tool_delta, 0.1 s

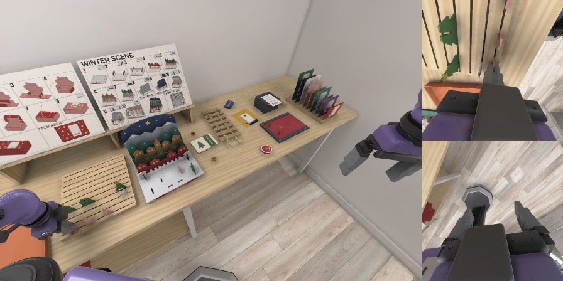R 372 342 215, 0 100 0, 99 0 -16, 94. L -506 650 173, 0 100 0, 49 0 -87, 3. Base. Camera 702, 0 74 68, 100 0 0

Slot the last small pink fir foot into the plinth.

R500500500 L500500490500500500497 B500500500
